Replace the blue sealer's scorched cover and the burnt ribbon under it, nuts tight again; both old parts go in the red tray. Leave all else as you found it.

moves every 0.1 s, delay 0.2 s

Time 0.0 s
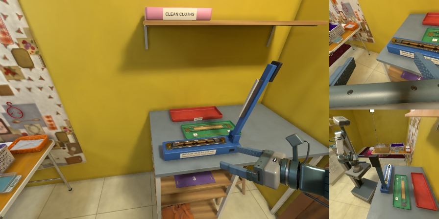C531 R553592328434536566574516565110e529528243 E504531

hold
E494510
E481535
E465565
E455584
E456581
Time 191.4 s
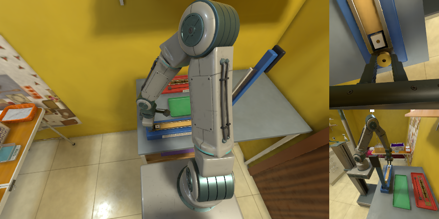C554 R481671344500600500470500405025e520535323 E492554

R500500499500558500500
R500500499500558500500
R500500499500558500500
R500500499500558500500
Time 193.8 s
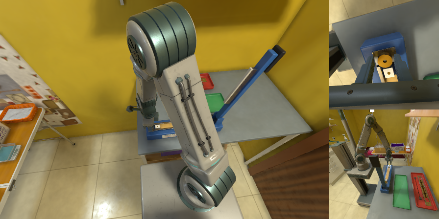C554 R481671344500600500474500597036e499533309 E492554

R500499500500442500500
R500500500500442500500
R501500500499442500500
R500500500499443500500
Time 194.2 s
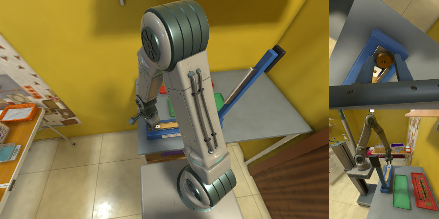C554 R481671344500600501417500556036e505533313 E492554

R500500501500443500500e518502513
R500500500500442500500
R501500500500442500500
R500500500500443500500
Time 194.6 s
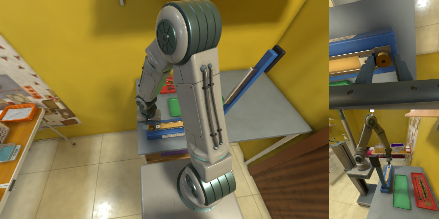C554 R481671344500600500403500477036e512533318 E492554

R500501500500443500500
R500500500500442500500
R500500500500442500500
R500500500500443499500
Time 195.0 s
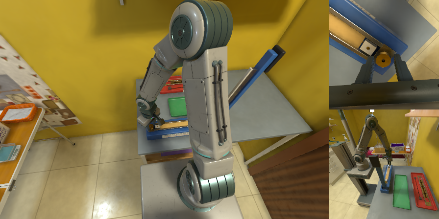C554 R481671344500600500450500413036e518535322 E492554

R500500500500443499500
R500500500500444500500e521509515
R501500500499452500500
R501500500500466500475
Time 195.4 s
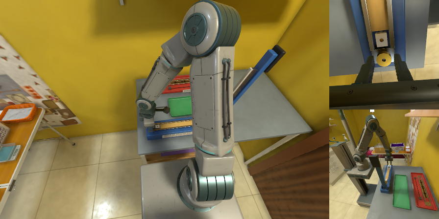C554 R481671344500600500528500404036e526538328 E492554

R500500500500492500500
R499500499500518500500
R499500499500540500500
R500500499500552500500
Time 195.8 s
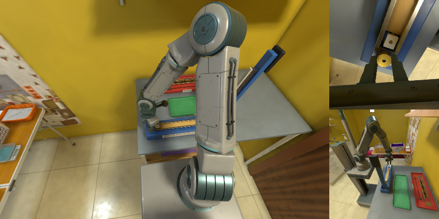C554 R481671344500600500544500410025e528539329 E492554

R500500499500558500500
R500500499500559501500
R500500499500558500500
R499500499500558500500
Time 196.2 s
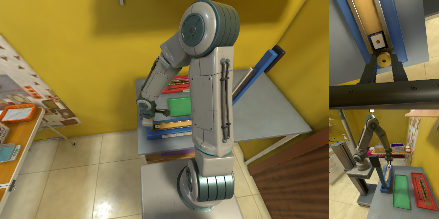C554 R481671344500600500470500405025e520536324 E492554

R499500499500558500500
R499500499500559500500
R499500499500559500500
R499500499500558500500
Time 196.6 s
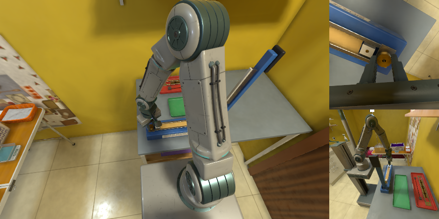C554 R481671344500600500410500457025e513534319 E492554

R499500499500558500500
R499500499500558500500
R499500499500558500500e488499491
R499500499500558500500
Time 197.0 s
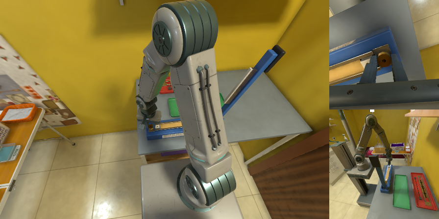C554 R481671344500600500407500536025e506533315 E492554

R499500499500559500500
R499500499500559500500
R499500499500558500500
R499500499500556500500
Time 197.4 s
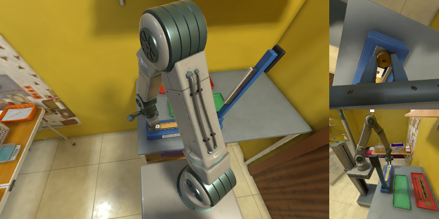C554 R481671344500600500464500593025e501533311 E492554

R499500499500548500500
R499500499500536500500
R499500499500520500500
R499500499500508500500
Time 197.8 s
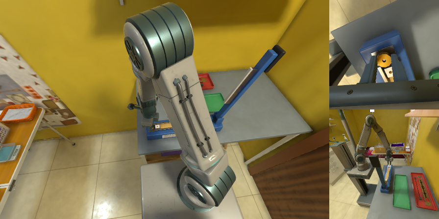C554 R481671344500600500533500594025e496533307 E492554

hold
hold
R499500499500487500511
R499500499500473500500
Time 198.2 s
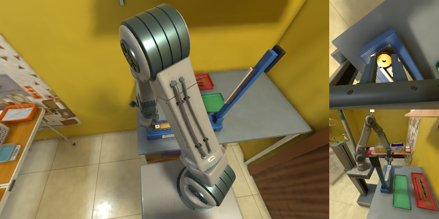C554 R481671344500600500536500593025e495533307 E492554

R499500499500457500500
R500500500500448500500
R501500501500443500500e518499512
R501500500500442500500
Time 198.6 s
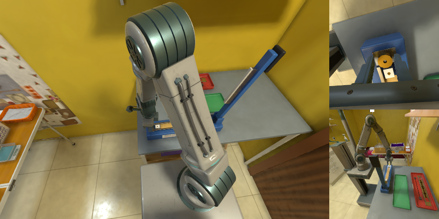C554 R480671344500600500484500599036e499533309 E492554

R500499500500442500500
R500499500500443500500
R500500500500443500500
R501501500499442500500
